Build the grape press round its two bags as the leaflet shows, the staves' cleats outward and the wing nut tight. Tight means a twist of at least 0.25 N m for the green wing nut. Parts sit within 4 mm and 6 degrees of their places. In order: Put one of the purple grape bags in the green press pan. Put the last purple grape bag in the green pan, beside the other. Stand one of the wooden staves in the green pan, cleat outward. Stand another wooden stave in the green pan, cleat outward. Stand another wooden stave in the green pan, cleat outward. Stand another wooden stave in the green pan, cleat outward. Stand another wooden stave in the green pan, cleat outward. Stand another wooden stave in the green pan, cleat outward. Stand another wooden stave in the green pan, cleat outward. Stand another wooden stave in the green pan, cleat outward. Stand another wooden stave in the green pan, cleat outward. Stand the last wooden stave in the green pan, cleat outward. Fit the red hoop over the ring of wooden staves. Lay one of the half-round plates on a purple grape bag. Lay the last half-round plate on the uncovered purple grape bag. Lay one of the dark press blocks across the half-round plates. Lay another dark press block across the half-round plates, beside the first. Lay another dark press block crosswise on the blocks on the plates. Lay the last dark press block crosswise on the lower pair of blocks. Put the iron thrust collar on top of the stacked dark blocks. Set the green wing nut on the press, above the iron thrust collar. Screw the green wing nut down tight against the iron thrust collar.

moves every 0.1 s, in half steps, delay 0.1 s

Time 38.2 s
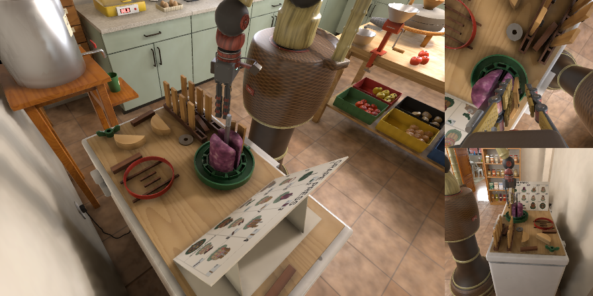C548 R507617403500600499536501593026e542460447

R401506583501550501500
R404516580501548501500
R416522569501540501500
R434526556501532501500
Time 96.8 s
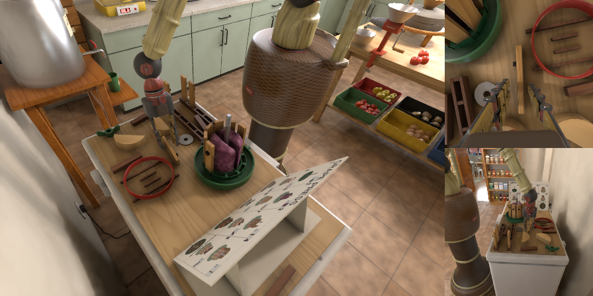C548 R459655398510598485415501447038e503504445

R505498491555500532500
R504500493559500536500
R504500493561500540500
R505502491564498543500e544584394
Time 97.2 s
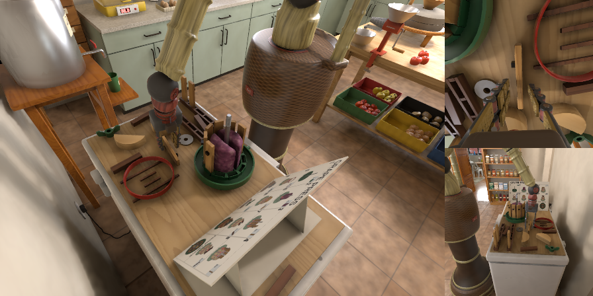C548 R460655396488597523415502447038e512504429

R504504493561498540500e536598397
R503506494552500535500
R501504499538500527500
R503498503520500516500
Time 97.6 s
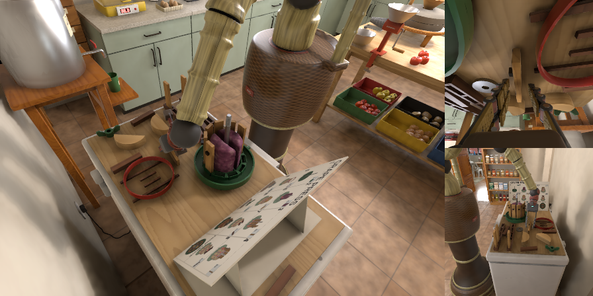C548 R461657394467575556415501448038e520520411

hold
hold
hold
R500502503500500500482
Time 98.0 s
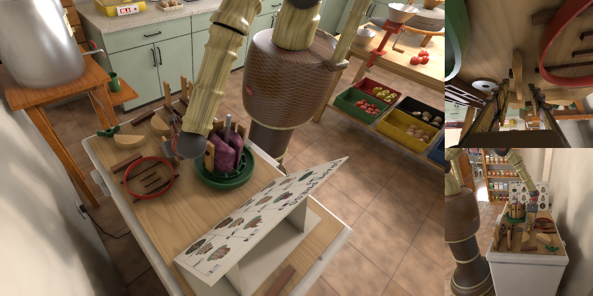C548 R461657394463571560415500448038e522525407

R500504503500500500462
hold
hold
hold
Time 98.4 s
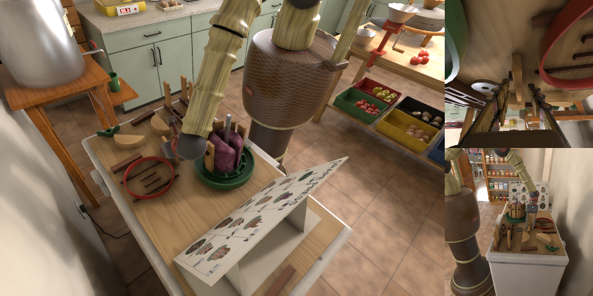C548 R461658394463571561415501448036e522526407

hold
hold
hold
hold
